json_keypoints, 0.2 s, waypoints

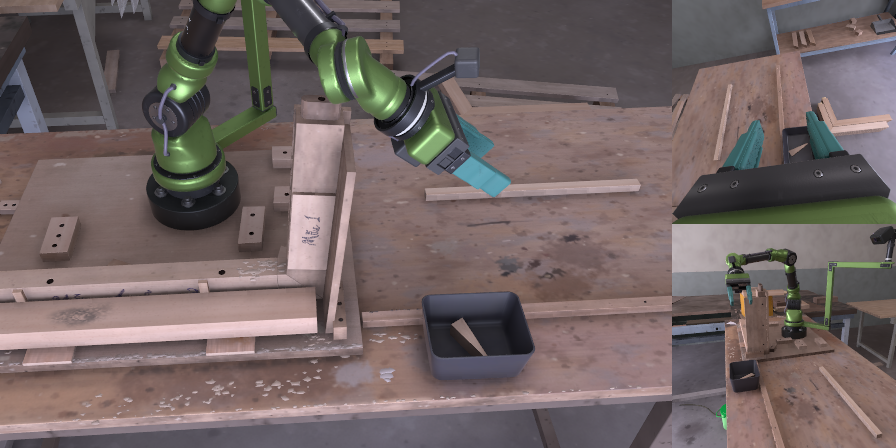R 553 53 338, 52 57 -64, 74 -67 0, 60. Camera 838 -536 834, -49 54 -68, 75 66 -1
{"arm": {"points": [490.3, -15.5, 414.5, 523.0, 80.2, 338.5, 582.2, 26.1, 338.1]}}

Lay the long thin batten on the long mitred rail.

{"arm": {"points": [494.9, 38.3, 409.5, 525.7, 134.2, 332.8, 585.8, 80.9, 332.4]}}
